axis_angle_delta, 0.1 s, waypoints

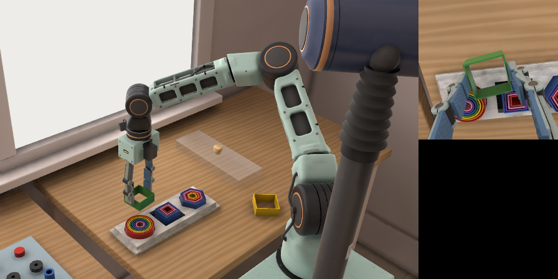R 542 73 84, 1 0 -100, 14 -99 0, 58. Base. Camera -376 784 970, 58 -62 -52, -70 -71 7

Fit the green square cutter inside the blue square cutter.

position: -4.7 -3.1 0.0; rotation: 0.02 0.24 -0.97 2.9; gripper: 5.5
base: 0.0 0.1 0.0
